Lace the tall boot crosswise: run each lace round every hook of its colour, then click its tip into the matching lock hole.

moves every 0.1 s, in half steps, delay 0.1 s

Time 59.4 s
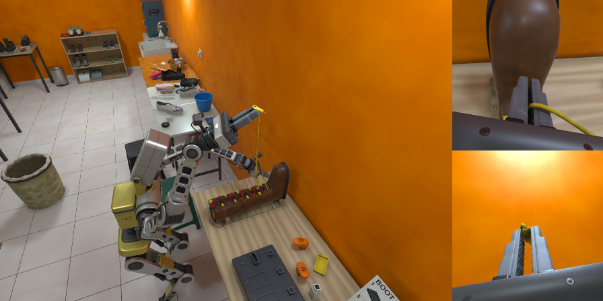C538 R525586402585447507508500400011e452682390 L562767525577563504510495401003e454725551

R494552562500496504500 L481534577476474500509
R491566559500498504500 L482544571476474500509
R486572561500498504500 L482554567476474498500
R483572559 L482566563480480498509
R477568550 L481574557486486499500e483530531
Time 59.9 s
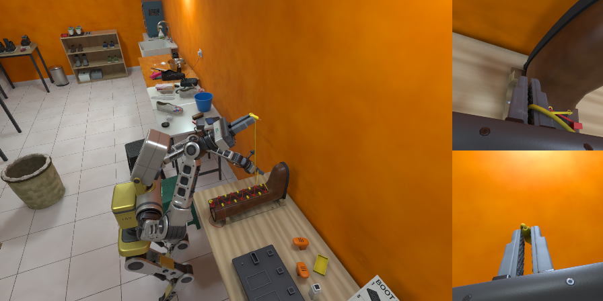C538 R522604418586450508510500400011e455691377 L558781543577564507531473409003e449732562

R475560538 L480578538488490499509
R474550524 L476574518490492499500
R473534508 L453552492494494501509
R470518493 L430524474500498502500
R470500479 L427502459504506500500
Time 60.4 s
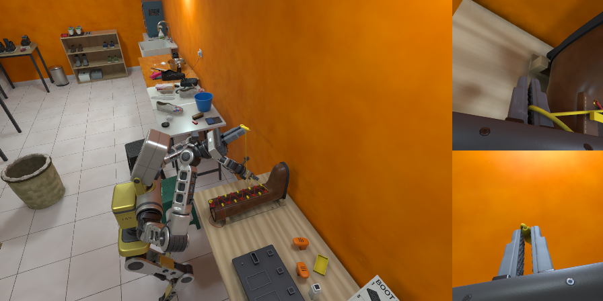C538 R515616423586450509510500401011e455696370 L548796544576564507537466414003e444737569

R477484468e482500482 L438486454508510501500e478480522
R488470457e481496486 L462456456514512503509e490458505
R493460449e484494495 L486424459518516504500e499446490
R501456442e488494499 L510416455520520504500e510444473
R510454439 L529420446522522502500e522450458
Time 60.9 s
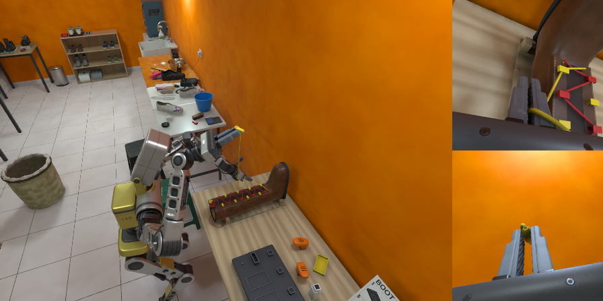C538 R512608410586450509510500401011e450695368 L541782532576564506527477406003e443727569

R518460435500500500500 L542432434524524502500e533460441
R528470434500498502500 L551450422524524502500e543472426
R534484435500498504500 L554466415526524500500
R534498437500498504500 L554482415526526500500
R535514441500498504500 L552500414526526500500
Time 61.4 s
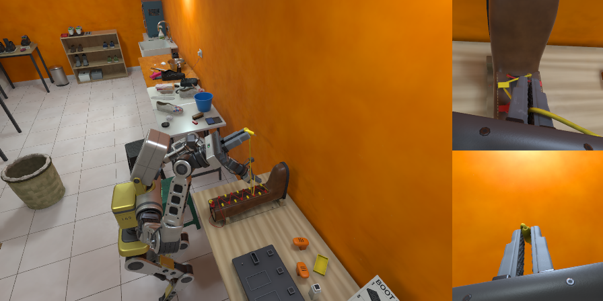C538 R520602393587453511512500401011e450694369 L555770511576565504505501400003e454722549

R533526441500498504500 L548514414528526501500
R531538445500498504500 L540532417528526501500
R524546452500496504500 L533546423526526500500
R518554461499496506500 L528562432524524500500
R509556465499498506500 L522576440520520500500
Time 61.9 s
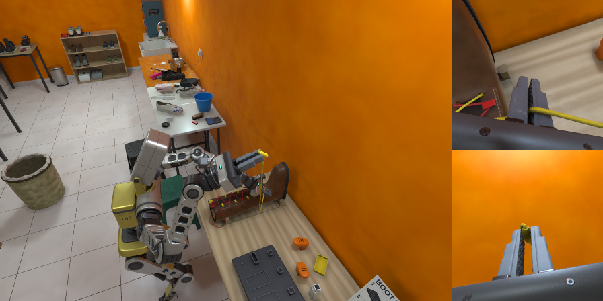C538 R528613379589456513515500401011e451703362 L566781492576565502481525405003e462733525

R501554472499498506500 L508580453516516499500
R492550481499496506500 L493574463512514499500
R485542491499496506500 L465548469506510499500
R480532498499498506500 L439524466
R473516508497498506500 L424502479496500502500e496444546
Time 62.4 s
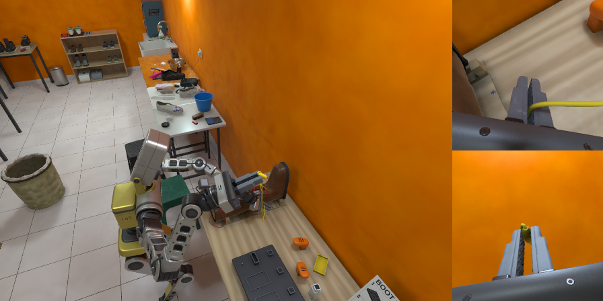C538 R525625375591461515517500401011e448713354 L560796482577564500472534410004e462738522

R468504517497496506500 L423488489492498501500
R469494529499496506500 L439456509488492501500
R470486540500498504500e491478507 L460424524484486501500
R471478552500498504500 L476414546482482502500
R473474558499496506500 L484420567478478502500
